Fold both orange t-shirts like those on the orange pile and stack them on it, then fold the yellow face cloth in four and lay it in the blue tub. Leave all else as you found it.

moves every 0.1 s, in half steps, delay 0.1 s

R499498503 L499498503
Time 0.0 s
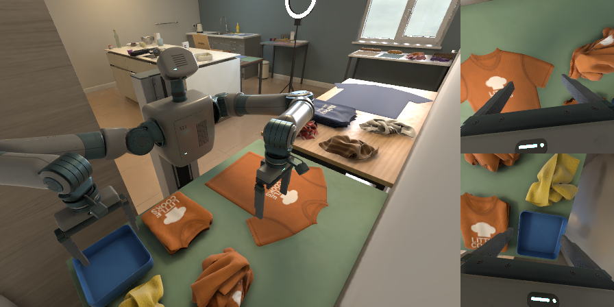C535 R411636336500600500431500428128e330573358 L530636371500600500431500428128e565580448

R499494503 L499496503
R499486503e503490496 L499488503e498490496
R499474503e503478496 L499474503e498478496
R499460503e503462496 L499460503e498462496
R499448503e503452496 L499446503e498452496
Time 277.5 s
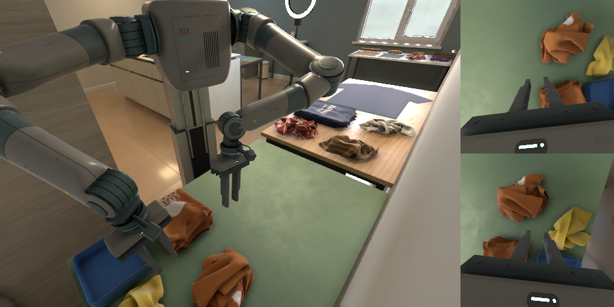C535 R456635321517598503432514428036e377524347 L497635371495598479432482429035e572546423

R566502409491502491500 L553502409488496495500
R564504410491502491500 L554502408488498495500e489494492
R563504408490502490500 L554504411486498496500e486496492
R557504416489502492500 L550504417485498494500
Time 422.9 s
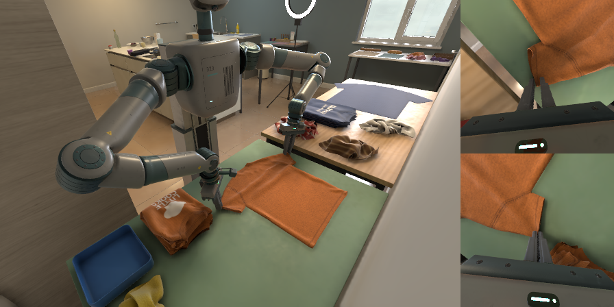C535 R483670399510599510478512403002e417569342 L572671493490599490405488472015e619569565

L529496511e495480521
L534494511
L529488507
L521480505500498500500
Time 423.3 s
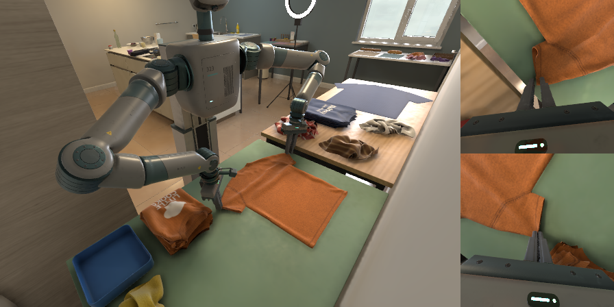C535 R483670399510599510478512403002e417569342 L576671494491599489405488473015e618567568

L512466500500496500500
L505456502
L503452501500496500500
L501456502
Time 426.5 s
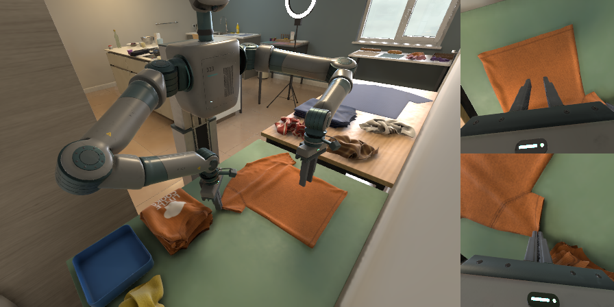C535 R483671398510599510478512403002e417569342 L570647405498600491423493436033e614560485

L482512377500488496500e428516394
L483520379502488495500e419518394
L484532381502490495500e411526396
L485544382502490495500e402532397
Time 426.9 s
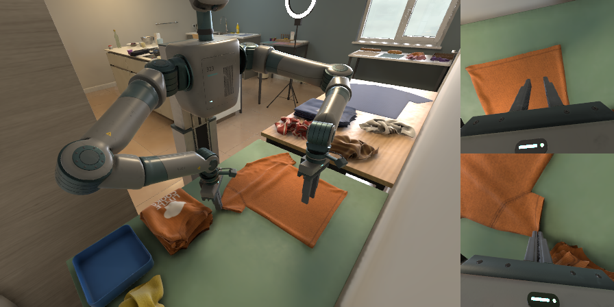C535 R482670398510599510478512403002e417569342 L567650385501600492428495431033e603562468

L487554386502490495500
L487560389502490495500
L489560397502492495500
L490554412500494496500
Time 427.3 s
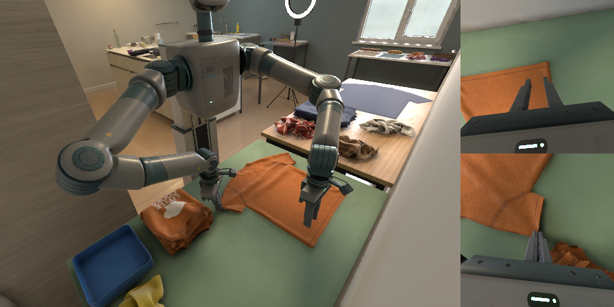C535 R482671398510599510478512403002e417569342 L565658367503600495432498427033e587568452

L493540438500494496500
L497524465
hold
L504502498497500499500
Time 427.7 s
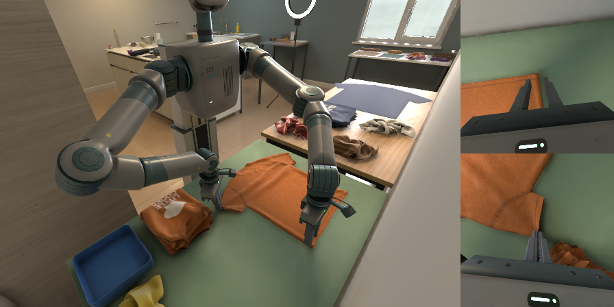C535 R482671398510599510478512403002e417569342 L563665356504600496434500425033e570574441

hold
hold
L499510503
L499522503
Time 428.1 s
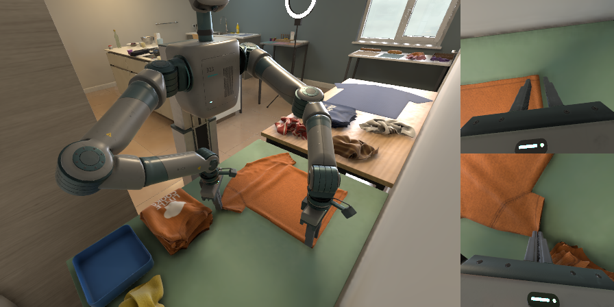C535 R483671399510599510478512403002e417569342 L564665356504600495434499425033e569575441

L499534503
L499534503499500498500
L500526504
hold
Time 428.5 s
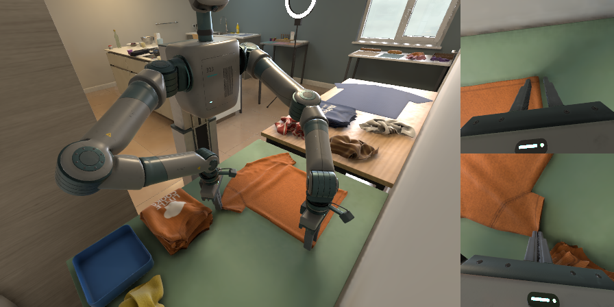C535 R482671398510599510478512403002e417569342 L564670356505600495434500425033e567578441

hold
hold
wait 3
L501496506
hold
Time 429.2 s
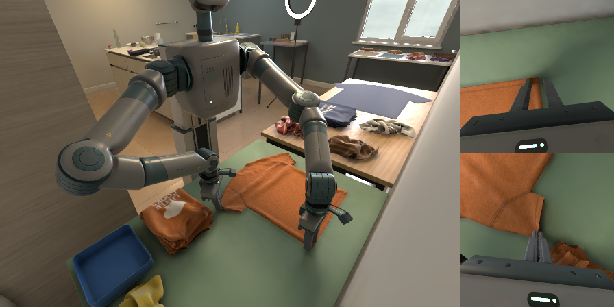C535 R482671398510599510478512403002e417569342 L564672356505600495434500425033e566579441

hold
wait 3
L499500503
L499502503
L499506503
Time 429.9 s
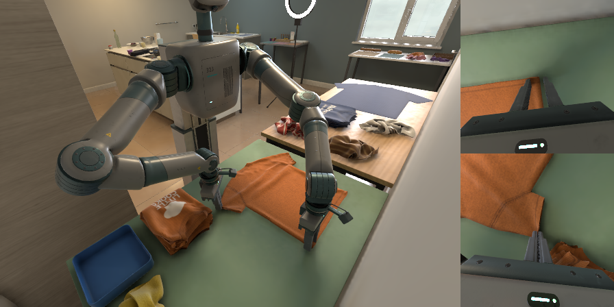C535 R482671398510599510478512403002e417569342 L564671356505600495434500425033e567579441

L500506504
L500508504
L500506504500502500495
L500508504
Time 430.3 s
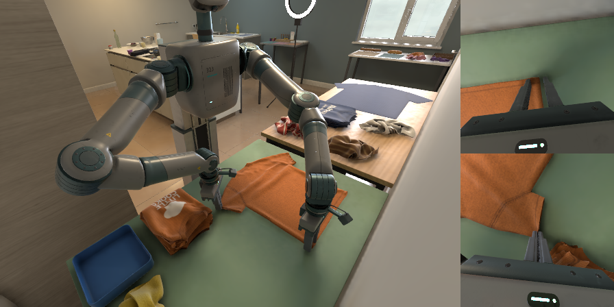C535 R482670398510599510478512403002e417569342 L564672356505600495434500425033e566580441

L501506506498500501495
hold
L504506507498500501495
L505504509
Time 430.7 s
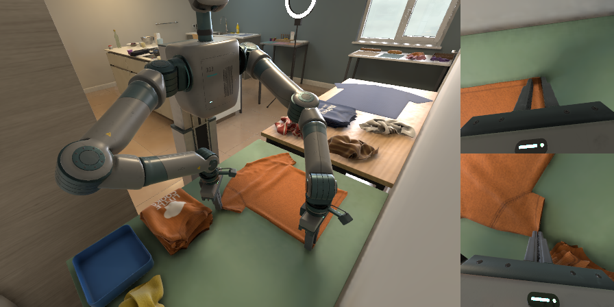C535 R482671399510599510478512403002e417569342 L564673356505600495433500425023e566580441

L505504509500500500495
L505504509
L505504509500500500493
L506504511500500500493
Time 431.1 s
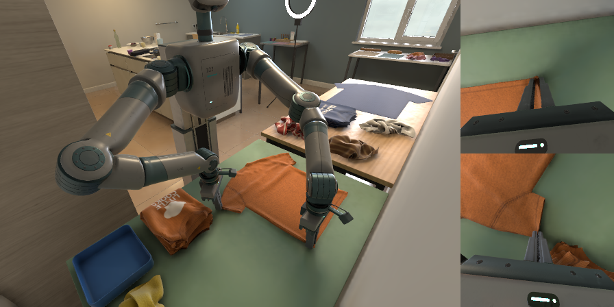C535 R482671398510599510478512403002e417569342 L565673357505600495433500426014e567580442

hold
L505506509
hold
hold
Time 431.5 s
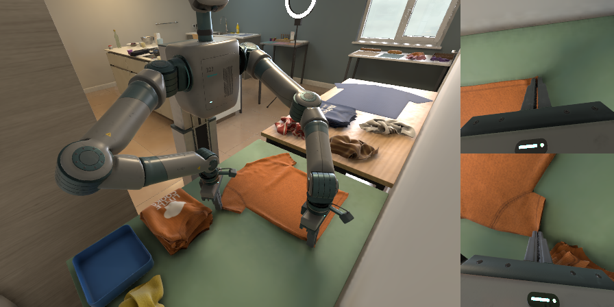C535 R482671398510599510478512403002e417569342 L566673357505600495433500426004e568580442

hold
R507484508497502504500 L501498506498500501500
R513468516495504507500 L502490508496500502500
R524450528492508511500 L504480511495500503495
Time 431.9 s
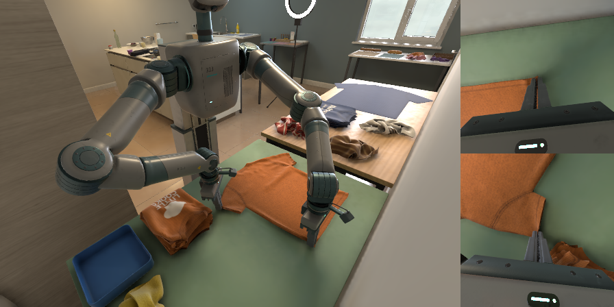C535 R483670399509599510478512403002e417569342 L566672358505600495433499426004e569580442

R531440535489512513500 L507472512492498507500
R534444541485516515500 L508470514490498508500
R532454542481520515500e641500500 L509474516490498510500
R531464540476524515500 L509478516488500511500
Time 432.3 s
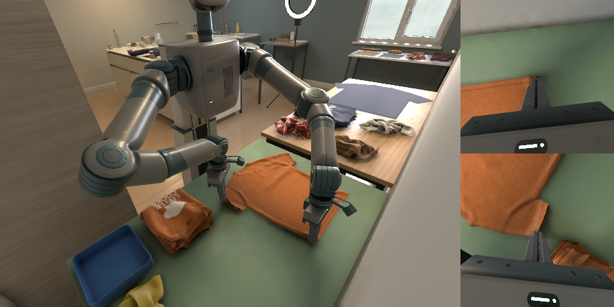C535 R487661404503600504471504405002e431568341 L567669359502600491434495425003e576578446

R533470539474526514500 L510482518486500512500
R533476539474526514500 L511484517484500513500
R531480540474526514500 L513486520484500516500
R532484537474526514500 L513488520484500516500
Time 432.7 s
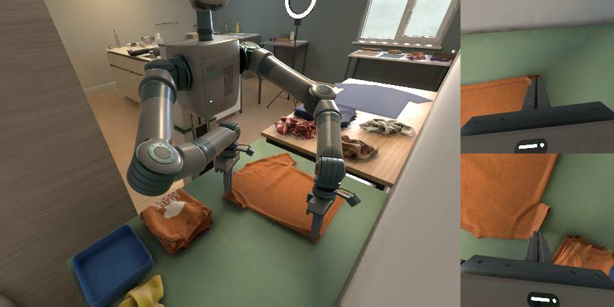C535 R493657410494599490458489410002e455570343 L569667361496599484435485426003e585577453

R530488538473526513500 L513490520484500516500
R533490539475526514500e631518560 L513492520484500513500
R531494540475526514500e630500561 L514492517484500513500
R534496541478528514500e623484562 L514494517484502516500
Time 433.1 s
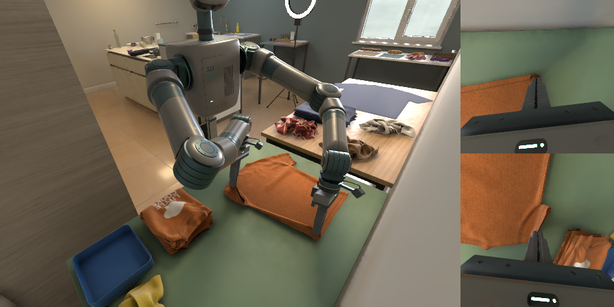C535 R498655415484596478447473420002e478574351 L571665364488596475436473428003e593579461

R532498542479530516500e613482563 L515494519484502516500
R534498541482530517500e598482562 L515496519484502516500
R532498542482532517500e592478563 L515496519484500516500
R533498543484532516500e581486565 L512498518484500516500
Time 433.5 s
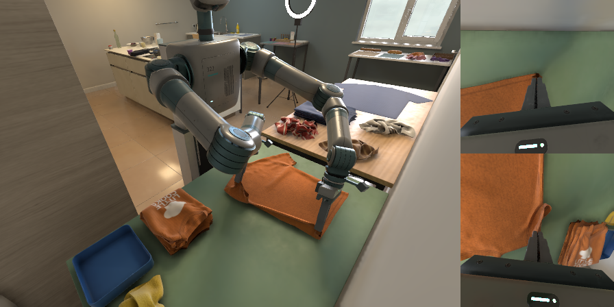C535 R503655421472591471438460433002e497572362 L573665367480592467438462431003e599582470

R536500544484532516500e571498563 L515496519485500518500
R539500547485530518500e563510564 L516496521484502516500
R541502550486530517500e565500569 L519498522484502516500
R545506557486530517500e569492576 L520500523482502517500
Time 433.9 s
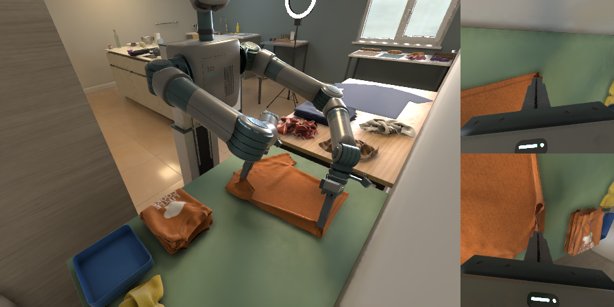C535 R509655428458585469432448448002e510571372 L576664370472587460442451435003e604586478

R550510562486530517500e564502579 L522502527483500519500
R553516567489530517500e557520583 L524504530481500520500
R556520568490530519500 L524504530483500519500
R555524566493526516500 L524506528484502516500
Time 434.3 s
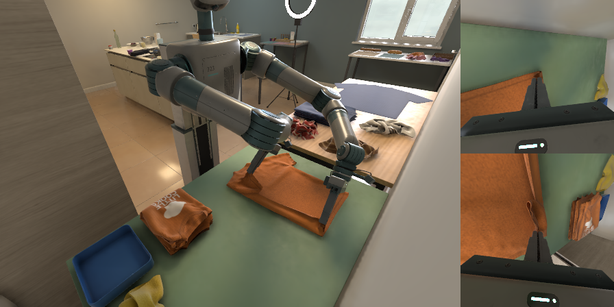C535 R517657438444578471431437464002e521572385 L580665374463580452447439440003e607592488

R554524564493522513500 L522508527487504514500
R553524562496518509500 L521510525491504512500
R550526562496516509500 L520510523492504511500
R543524554497514506500 L516510521494502510500
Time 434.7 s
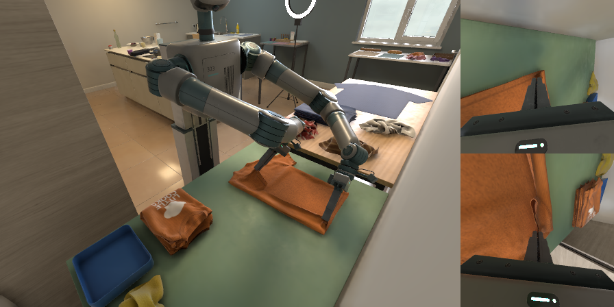C535 R526661448435572476432431475002e527578397 L584667378456573447451431446003e607597496

R536520544498510505500 L513508516495502507500e496514509
R522512527
R509506513
R500500504499502498500
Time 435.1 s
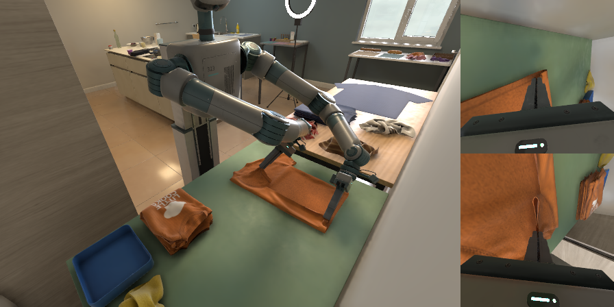C535 R532664455431569479434428479002e530583407 L586668380453569446454428448002e607600499

hold
hold
hold
hold
hold
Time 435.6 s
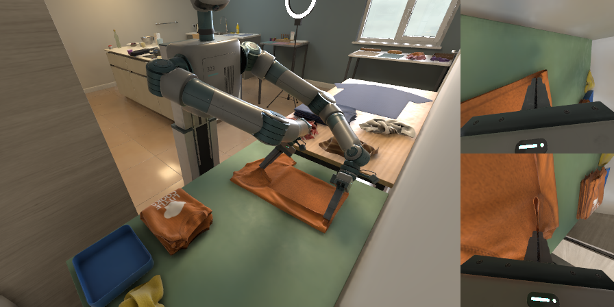C535 R532664455431570480433428480002e530583408 L586668380453569446454428448002e607600499

L496498497
hold
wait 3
R502502504499500503500
R507506508499502503500 L499498503
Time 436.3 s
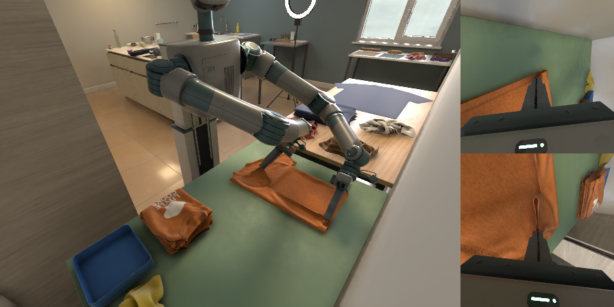C535 R532664455431570480433428480002e530583408 L586668380453570446454428448002e607600498

R512510514 L500498504
R514512517499504503500 L504498507501500502500
R516514521 L505498509
R516516521 L505500509
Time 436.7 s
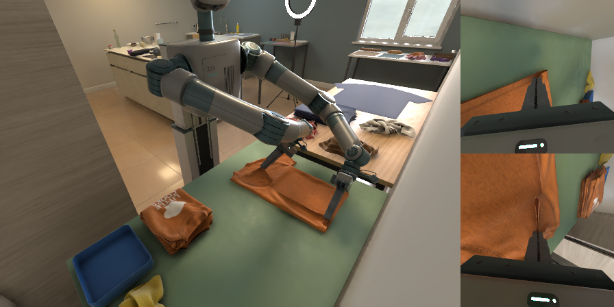C535 R534666457430569480434427481002e531584411 L586668380452569446454428448002e607600499

R515514519 L505500509
R510512515500500500500 L504500507
R506506511
hold
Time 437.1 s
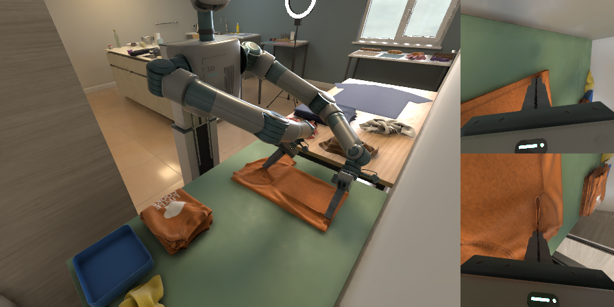C535 R537668460429568481435427482002e532587416 L588669382452569446454428448002e607600500

hold
hold
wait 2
R497496499500500500512 L498494501500500500512
R497494499 L498492501
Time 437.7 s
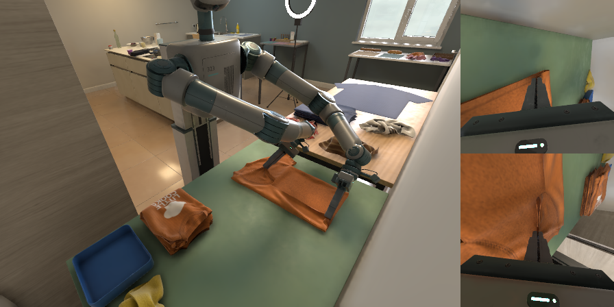C535 R537669460429568481435427482002e532587417 L588669382452569446454428448002e607600500

hold
hold
hold
hold
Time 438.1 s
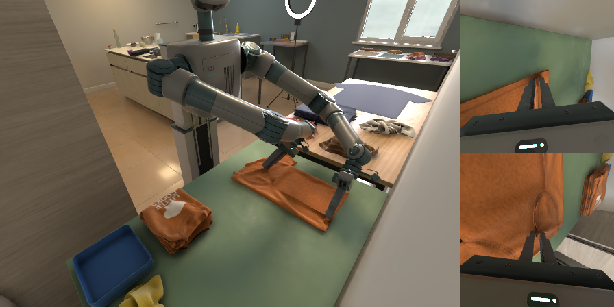C535 R537668460429568481435426482014e532587417 L588668382452569446454428448014e608600500

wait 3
R496498500
hold
hold
R497498499
hold
hold
R513490502 L505490509
R526482506499500498517 L516480521501500497518
R540468519501500490500 L531466535505500493500
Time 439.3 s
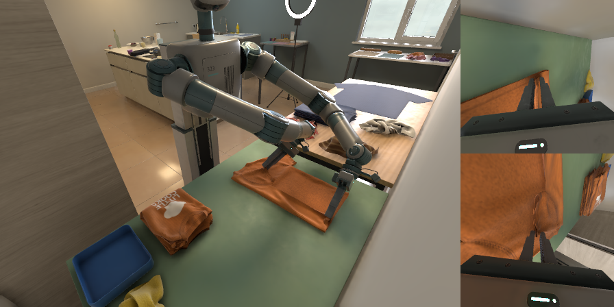C535 R537668460429568481435426482014e532587417 L588668382452569446454428448014e608600500

R546456529505500481500 L539456547511500487500
R548448537509500470500 L546448555520500482500
R546442543510500465500 L547444556526502477500e539418513
R546446546510500460500 L547446556529502475500e535414506
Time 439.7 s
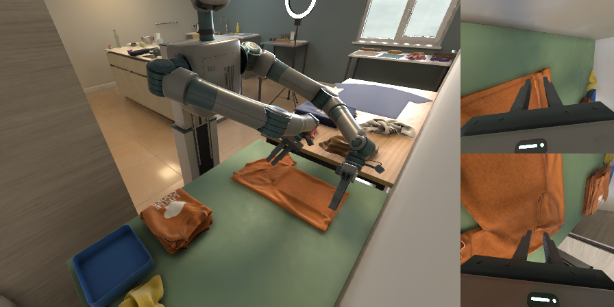C535 R545662464435573482429432480031e534582418 L594662389456574450451433445032e612594505

R547454547510500460500 L548454558531500474500e530418500
R548470549512500459500 L543470556531500474500e521430493
R549484551512500459500 L540482556530500472500
R550494553512500459500 L535492551532500471500
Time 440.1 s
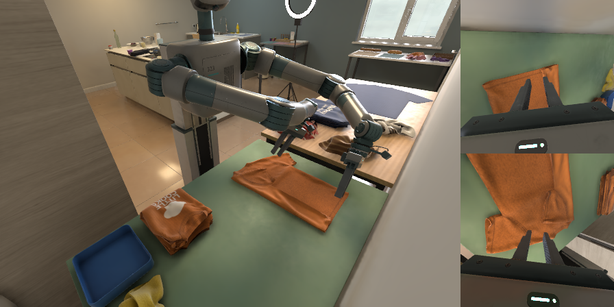C535 R553655471452587486416450477031e536573415 L602655397467587462442450435032e618581506

R551498552512500459500 L533496548532500471500
R551500552512500459500 L531498547535500472500
R550500550512500459500 L533500548533500473500
R548506549512500464500 L538506548529500475500
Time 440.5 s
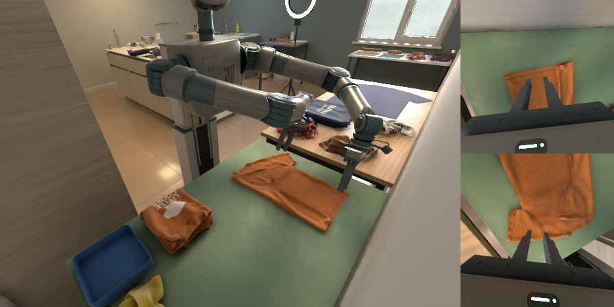C535 R561654479473596492408471475031e536570415 L608654405481596478436471429032e619573504

R543514549510500469500 L541514550524500478500
R539530547509500475500 L547530552520500482500
R537542546506500478500e496544523 L548542554516500484500e499504498
R532548537505500481500e491562521 L545548548514500488500e497508499
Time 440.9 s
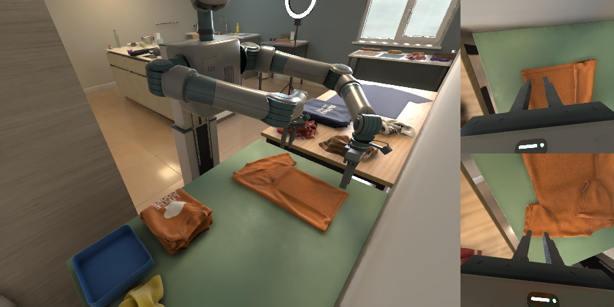C535 R569657487490599497404490473031e536571416 L614657413494599492434490426032e619569501

R524544530505500484500e489560517 L536544540512500489500
R512528518 L521528525
L509514513
hold
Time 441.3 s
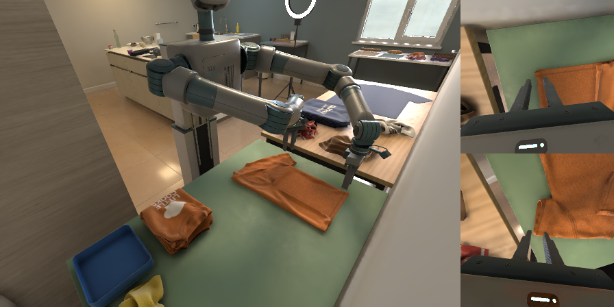C535 R573664493499600499404499473031e535579419 L621664420500600499434499425032e619570502

R498500501
hold
hold
R497504499e496514500 L497502499
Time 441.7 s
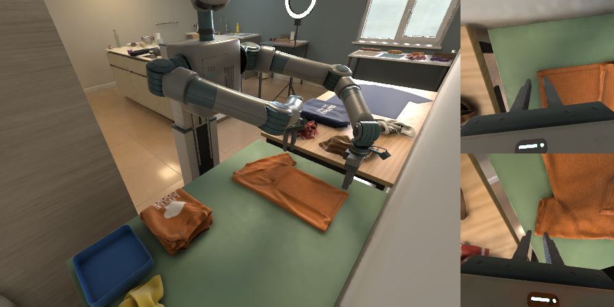C535 R574664493500600500404500473031e535580419 L622665421500600500434500425032e619571502

R499508498e493524499 L496506497
R498516496e488534500 L495514496
R500522496e487538501 L497520495
R500526496 L496524493
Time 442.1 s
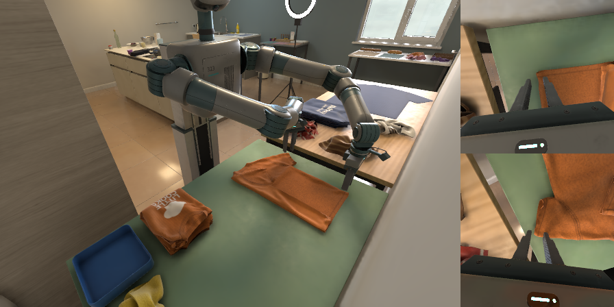C535 R574666493500600500404500473031e534583419 L621666420500600500434500425032e619571501

R500526496 L499526494
R500522496 L497522495
R500518496 L497516495
R499512498
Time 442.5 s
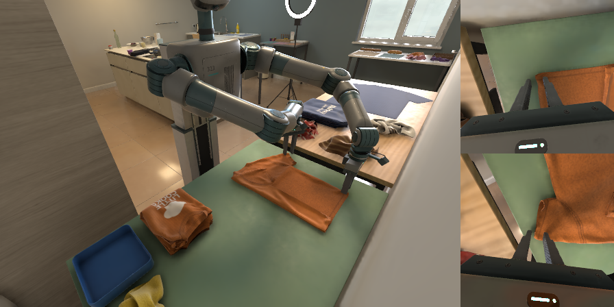C535 R574670492500600500404500473031e533587420 L621670419500600500434500425032e618574500

L496504497
hold
hold
hold
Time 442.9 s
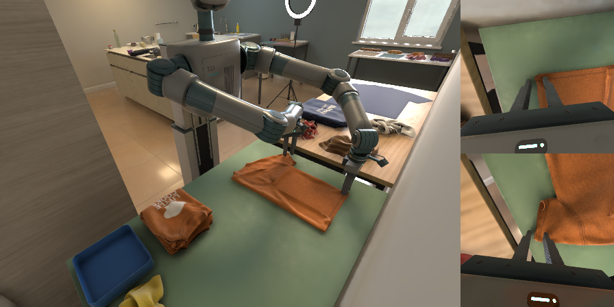C535 R574672492500600500404500473031e532588420 L621672419500600500434500425032e617575499

hold
R497500499 L498500501
R497502499 L498502501
R497504499 L498504501
R497506499 L497506499
R497506499 L497506499
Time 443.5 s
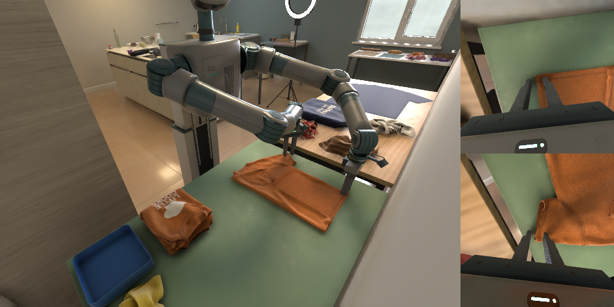C535 R574672492500600500404500473031e532588420 L621672419500600500434500425033e617575499

R497506499500502500497 L497508499500500500496
R496504500 L496508500
R495504498500500500494 L496508500502500499495
R493504499 L495506498
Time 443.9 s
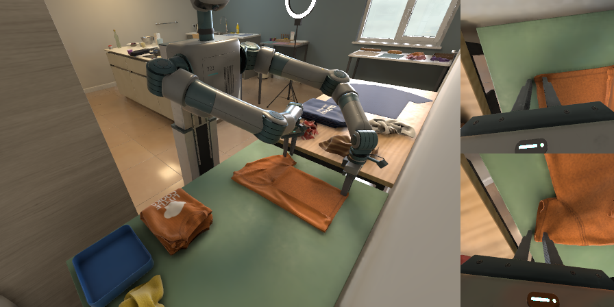C535 R574673492500600500403500474023e532589420 L621673418500600499433499425024e617576499

R492504498502500499496 L495506498503500501495
R492504498 L494506497
R492504498502500499495 L495504498502500499496
R490504499500500500500 L494504497
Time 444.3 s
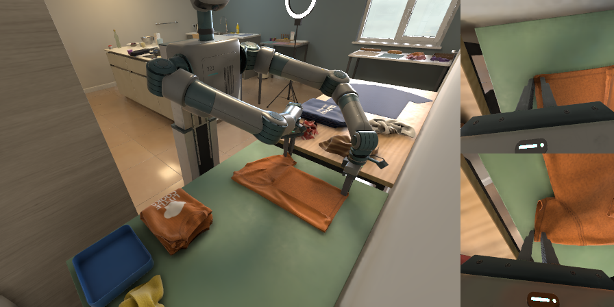C535 R573673492500600500403500474014e532589419 L620673418500600500433499425014e617576498

R492502498500500500493 L494504497502500499493
R490502499500500500493 L492504498500500500493
R492504498 L492504498500500500495
hold
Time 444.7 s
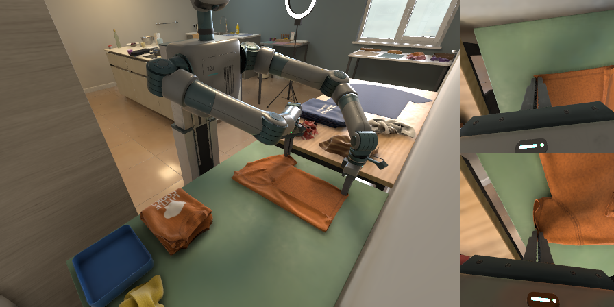C535 R572673491500600500404500474004e531589419 L620673417500600500433500425002e616576497

hold
hold
R495504498500500500495
hold
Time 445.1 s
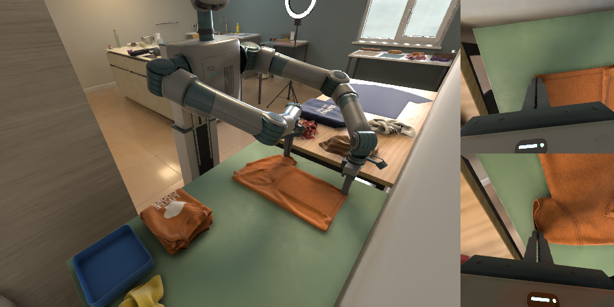C535 R572673491500600500404500474002e531589418 L620673417500600500433500425002e616576497

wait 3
R493488495498498501500 L496498500502500499500
R487472489498496501500 L496490500504500498500
R480450481499492503500 L495480498505500497500
R475434475497488504500 L494470497506500494500
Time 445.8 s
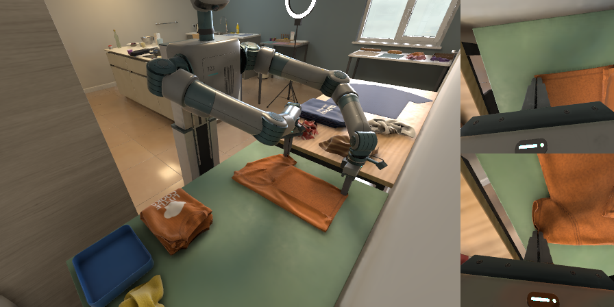C535 R571672491500600500404500473002e531589418 L619672417500600500433500425002e616576497

R470432471499486503500 L493468495506500494500
R468442472500484500500 L492470493508500493500
R469456469503482494500 L492476493509500491500
R469466469508478486500e480476431 L491480491511500487500
